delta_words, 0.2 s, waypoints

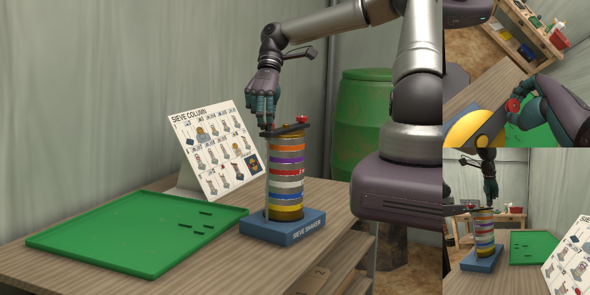R 116 245 1314, 0 100 0, -34 0 -94, 24, tips 15 27 124, 24 66 126, 6 65 125, -10 40 60, -21 40 54. Base. Camera 551, 0 23 97, 100 0 0

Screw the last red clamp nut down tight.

R down 1 cw 42 close 15t501511498i499493498m500496499r500501498l500501498 B500500500
